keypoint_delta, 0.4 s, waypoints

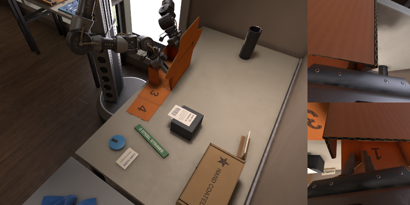R 89 791 897, 60 80 -9, 13 1 99, 24. L 189 809 1088, 52 80 -30, 50 0 87, 9. Base. Camera 884, 1 76 65, 100 -1 0

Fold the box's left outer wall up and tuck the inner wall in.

R519499491505500513498499513 L498507502499497489508497505 B500500500
